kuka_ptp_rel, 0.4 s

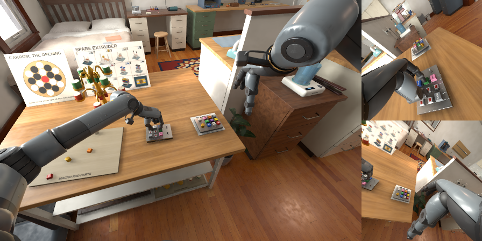R joints 58 70 -24 118 -110 97 -129, 492 -154 1142, 0 0 -100, 100 0 0, 96, tips 17 -13 122, 29 106 124, 6 107 125, -18 107 121. L joints 40 53 -45 93 84 -55 -28, 609 162 850, -1 -4 -100, -47 88 -3, 9, tips 17 -28 124, 25 -64 125, 6 -44 75, -13 -40 66. Torso joints 649. Camera 129 5 1405, 69 5 -72, 7 -100 0

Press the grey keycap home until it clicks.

R: PTP_REL {A1 0.02, A2 0.06, A3 0.09, A4 0.23, A5 0.07, A6 0.10, A7 0.16}
L: PTP_REL {A1 -0.08, A2 2.76, A3 1.89, A4 2.95, A5 0.70, A6 -1.25, A7 2.65}
L: GRIP(9.9)
L: SET_index({index_x -0.1, index_y 0.7, index_z -0.3})
